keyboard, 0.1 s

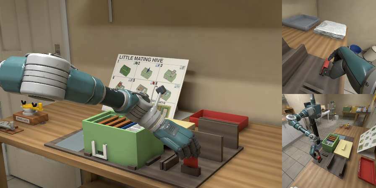R 123 470 1066, 29 87 40, 80 0 -59, 20, tips 16 23 124, 15 72 125, 7 44 74, -10 40 66, -21 39 59. Base. Camera 553, -1 25 97, 100 4 0

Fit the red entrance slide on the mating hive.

> x8 thumb 0 7 -1 index 1 -7 -1 middle 0 0 -2 ring 0 1 -2 little 0 -1 -2
